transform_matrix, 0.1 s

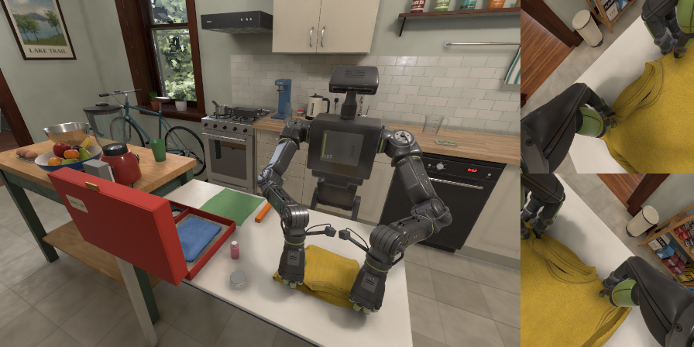R 589 -23 828, -32 1 -95, 93 18 -32, 0, tips 15 42 125, 21 52 126, 4 50 126, -13 47 121, -28 49 109. L 582 151 826, -33 0 -94, -93 18 32, 1, tips 15 -34 125, 21 -51 126, 7 -51 126, -13 -47 122, -27 -49 109. Base. Camera 1110 73 1469, -81 -37 -45, -41 91 1
right matrix: -0.168 0.931 -0.325 0.589 0.983 0.181 0.009 -0.023 0.067 -0.318 -0.946 0.828; gripper: 0.000; thumb: 0.015 0.042 0.125; index: 0.021 0.052 0.126; middle: 0.004 0.050 0.126; ring: -0.013 0.047 0.121; little: -0.028 0.049 0.109
left matrix: -0.169 -0.930 -0.327 0.582 -0.984 0.180 -0.003 0.151 0.061 0.321 -0.945 0.826; gripper: 0.001; thumb: 0.015 -0.034 0.125; index: 0.021 -0.051 0.126; middle: 0.007 -0.051 0.126; ring: -0.013 -0.047 0.122; little: -0.027 -0.049 0.109
base: 0.000 0.000 0.000

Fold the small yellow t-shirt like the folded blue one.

right matrix: -0.166 0.928 -0.333 0.592 0.984 0.179 0.009 -0.023 0.068 -0.326 -0.943 0.823; thumb: 0.021 0.088 0.096; index: 0.018 0.024 0.112; middle: 0.005 0.037 0.117; ring: -0.013 0.048 0.121
left matrix: -0.168 -0.927 -0.335 0.584 -0.984 0.179 -0.003 0.150 0.063 0.329 -0.942 0.820; gripper: 0.000; thumb: 0.022 -0.083 0.097; index: 0.018 -0.024 0.111; middle: 0.005 -0.037 0.118; ring: -0.013 -0.047 0.121; little: -0.028 -0.050 0.109
